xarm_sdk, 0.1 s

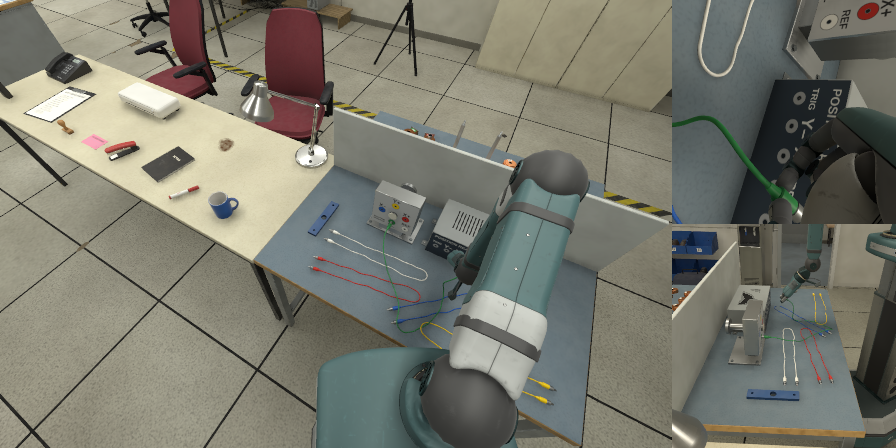R 469 -262 116, 0 -63 -78, 92 30 -24, 2, tips 16 34 106, 19 55 109, 6 45 62. Base. Camera 14 172 1010, 59 -1 -81, -1 -100 0
arm.set_servo_cartesian([469.3, -262.5, 116.2, -163.0, 35.5, 118.1])
arm.set_gripper_position(15)
arm.move_thumb(15.8, 33.7, 106.1)
arm.move_index(19.3, 55.5, 109.0)
arm.move_middle(6.5, 45.4, 62.1)
base.move(0.0, 0.0, 0.0)

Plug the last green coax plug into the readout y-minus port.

arm.set_servo_cartesian([485.1, -239.2, 97.5, -154.8, 33.6, 133.2])
arm.set_gripper_position(2)
arm.move_thumb(15.8, 38.7, 103.1)
arm.move_index(21.3, 43.5, 101.0)
arm.move_middle(6.5, 44.6, 62.9)
base.move(0.1, 0.0, 0.0)
